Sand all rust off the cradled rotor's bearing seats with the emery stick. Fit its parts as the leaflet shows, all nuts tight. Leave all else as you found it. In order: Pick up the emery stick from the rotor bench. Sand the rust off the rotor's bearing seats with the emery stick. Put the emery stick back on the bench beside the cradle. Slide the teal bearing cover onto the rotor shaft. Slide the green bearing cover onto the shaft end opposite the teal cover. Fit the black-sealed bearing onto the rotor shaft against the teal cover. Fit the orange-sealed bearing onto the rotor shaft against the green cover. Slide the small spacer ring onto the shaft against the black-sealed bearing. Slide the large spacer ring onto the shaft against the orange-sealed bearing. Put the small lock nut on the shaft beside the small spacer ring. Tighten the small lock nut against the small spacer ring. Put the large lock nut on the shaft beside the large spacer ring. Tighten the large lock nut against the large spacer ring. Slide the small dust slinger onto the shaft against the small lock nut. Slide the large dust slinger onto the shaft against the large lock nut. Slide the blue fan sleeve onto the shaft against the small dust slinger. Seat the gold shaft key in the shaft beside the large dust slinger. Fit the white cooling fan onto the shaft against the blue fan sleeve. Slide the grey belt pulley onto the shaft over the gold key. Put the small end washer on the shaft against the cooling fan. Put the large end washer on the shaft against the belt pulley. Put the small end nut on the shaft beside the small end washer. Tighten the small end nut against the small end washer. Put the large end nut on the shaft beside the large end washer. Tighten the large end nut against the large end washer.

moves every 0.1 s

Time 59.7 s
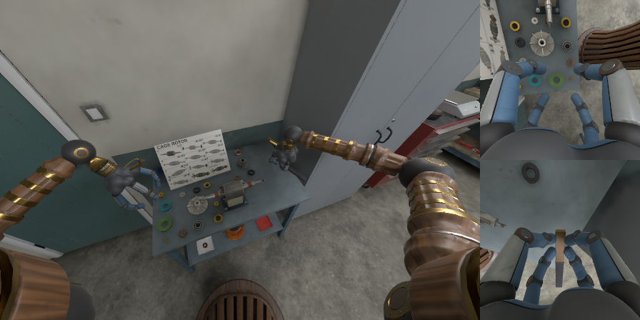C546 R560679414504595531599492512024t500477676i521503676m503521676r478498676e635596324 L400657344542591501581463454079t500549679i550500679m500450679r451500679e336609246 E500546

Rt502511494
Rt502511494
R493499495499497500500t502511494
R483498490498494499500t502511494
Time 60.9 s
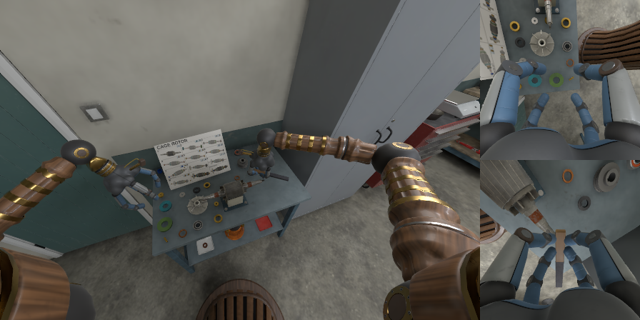C546 R524678395500598518584490554024t500477676i521503676m503521676r478498676e618592338 L400657344542591501581463454079t500549679i550500679m500450679r451500679e335609247 E500546

R457499478495484499500t502511494e469501517
R456498479495485499500t502511494e467500517
R456497479495485499500t502511494e464499517
R457497479495485498500t502511494e463498516
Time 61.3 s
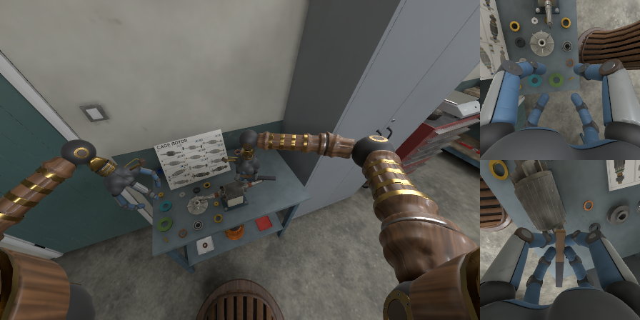C546 R505678386498599510568494573024t500477676i521503676m503521676r478498676e604592345 L400657344542591501581463454079t500549679i550500679m500450679r451500679e336609247 E500546

R457497480495484498500t502511494e460499515
R456497481495484499500t502511494e457500514
R457499481496485499500t502511494e457501512
R460503482496486499500t502511494e459504509
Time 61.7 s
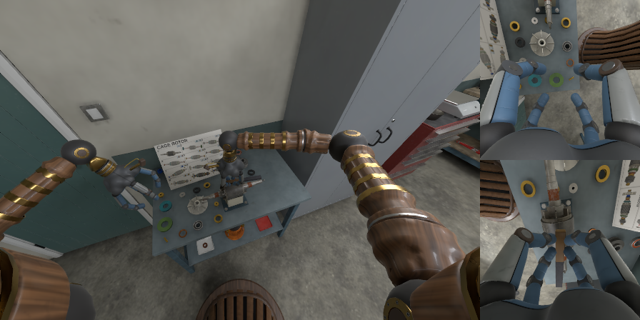C546 R486677377500600503549498587024t500477676i521503676m503521676r478498676e587591351 L400657344542591501581463454079t500549679i550500679m500450679r451500679e336609247 E500546

R472505487497490500500t502511494e471505505
R488506493t502511494
R498504498500499501500t502511494
Rt502511494
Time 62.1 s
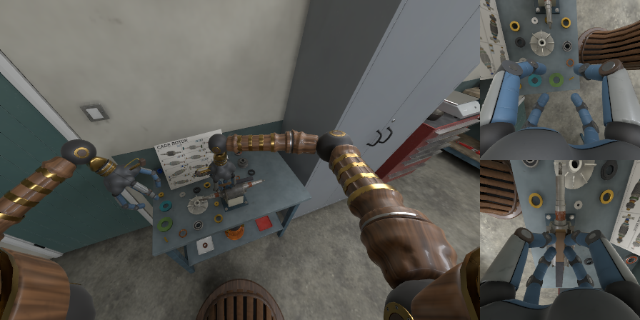C546 R478679374500600500541500591024t500477676i521503676m503521676r478498676e580593352 L401657344542591501581463454079t500549679i550500679m500450679r451500679e336609247 E500546

Rt502511494
Rt502511494
Rt502512494m487490495
R501503499t502514492i486485492m486487493r517512490
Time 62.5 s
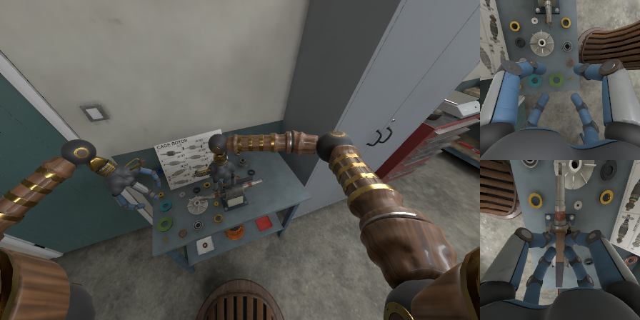C546 R478680374500600500541500591024t500477676i521503676m503521676r478499676e579593352 L401657344542591501581463454079t500549679i550500679m500450679r451500679e336609247 E500546

R501509499t502514492m485487492
R502510498t502513493i485485492r518512490
R502508498t501512493i486490492m491487493r517506491
R501504499t501505497i494496497m496495497r507504496
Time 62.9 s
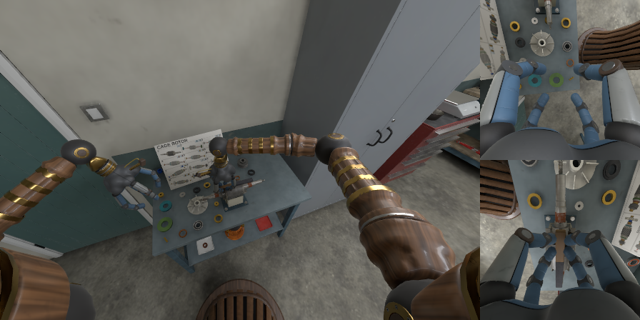C546 R478684374500600500541500591024t500478676i521503676m503521676r478498676e579596351 L401657344542591501581463454079t500549679i550500679m500450679r451500679e336609247 E500546

Rt500500499i501500500m500501500r499500500
Rt500499500
Rt500498500i502499500m499502500r498501500
R501499499500500500500
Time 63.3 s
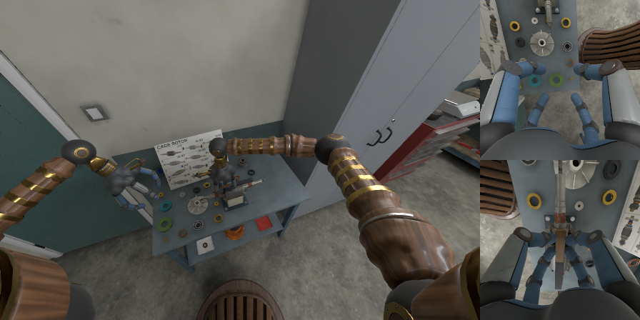C546 R478684374500600500541500591027t500476677i523505676m504523676r477497676e579596351 L401657344542591501581463454079t500549679i550500679m500450679r451500679e336609247 E500546

hold
R501500499i500498500
R501501499t500496502i505495502m496506503r495503502
Rt500502500i496496499m496497499r504502499
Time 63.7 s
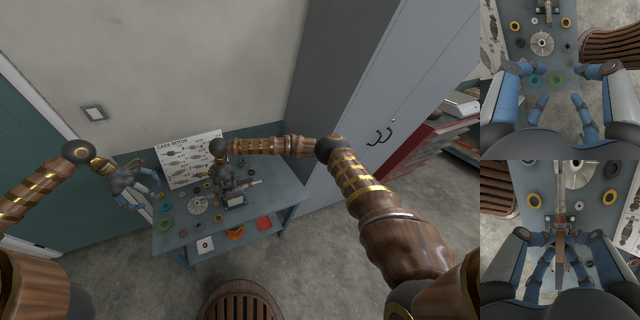C546 R478684374500600500541500591031t500474677i525503677m503525676r475498676e579596351 L401657344542591501581463454079t500549679i550500679m500450679r451500679e336609247 E500546

R501500499t500508496i487497494m497487494r513502494
Rt500513493i480499490m499481490r520501490
Rr517502491
R501497499t500510495i485495492m497486493r513505493
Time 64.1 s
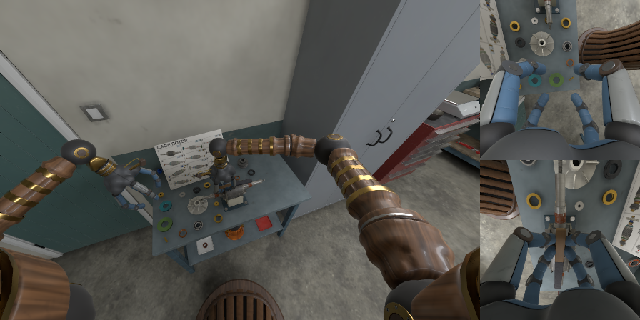C546 R478685374500600500541500591022t500477675i520505675m504520674r481495674e579596351 L401657344542591501581463454079t500549679i550500679m500450679r451500679e336609247 E500546

R501495499i487492493m494489494r510508494
R501490499i489490494
R501486498i489489494m493489494r511509494e499491502
R502488499i489488494r511510494
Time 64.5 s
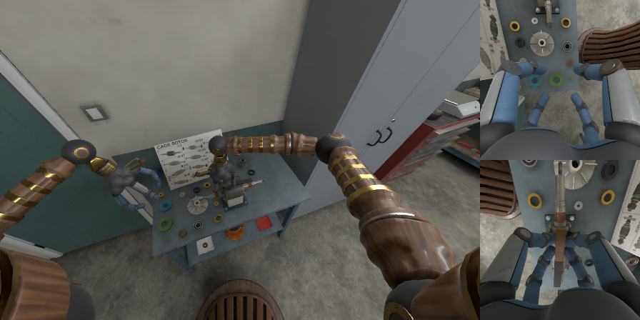C546 R478682374500600500541500591022t500478675i519506674m504519674r480495674e579594352 L401657344542591501581463454079t500549679i550500679m500450679r451500679e336609247 E500546

R502494499
Ri488487493m492489494r511511493
hold
Ri488485493m491489495r511512494
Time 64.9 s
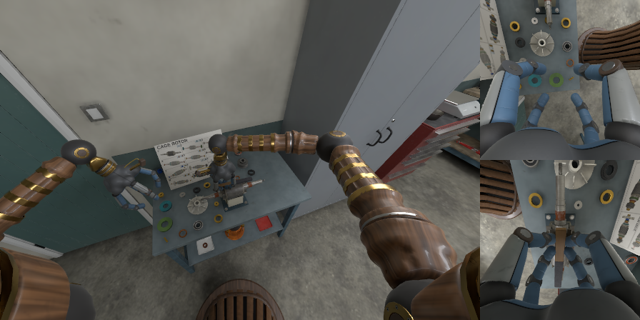C546 R478680374500600500541500591022t500477675i519505675m504519674r480495674e579593352 L401657344542591501581463454079t500549679i550500679m500450679r451500679e336609247 E500546

R503495499500499502500
R506488498501497504500i488484493m490489494r511513494
R513487498503495508500
R519490497504492513500i488483492m489488493r512514493
